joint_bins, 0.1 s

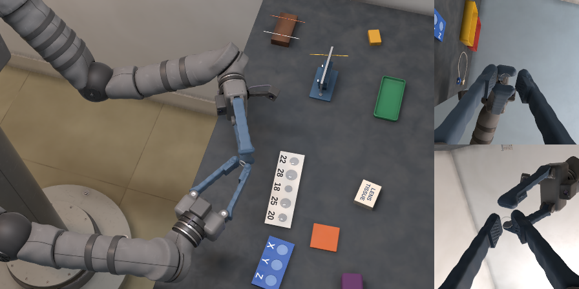R joints 43 -4 -15 55 115 -76 -59, 687 114 990, 20 98 0, -98 20 0, 14. L joints 30 -3 24 81 103 -98 -131, 685 151 990, 55 -84 2, 0 3 100, 28. Camera 965 -454 2169, -25 44 -86, 91 42 -5

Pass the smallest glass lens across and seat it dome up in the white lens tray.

128 128 128 128 128 128 128 24 128 128 128 127 127 129 128 58
